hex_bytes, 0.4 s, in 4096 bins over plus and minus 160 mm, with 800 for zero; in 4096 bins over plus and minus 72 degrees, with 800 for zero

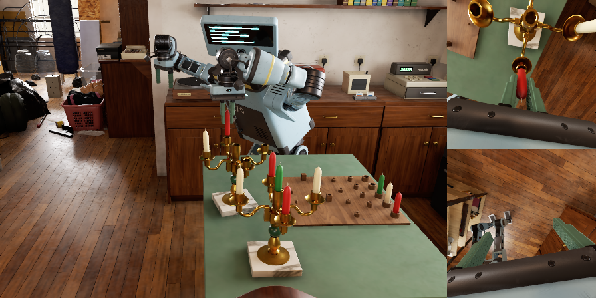R -296 468 2028, 0 100 0, -63 0 78, 110. L 19 427 1311, 1 100 -5, -98 0 -21, 17. Base. Camera 702, 0 38 93, 100 -1 0

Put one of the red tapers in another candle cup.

80080080080080080000080380987C800800800E33800800800
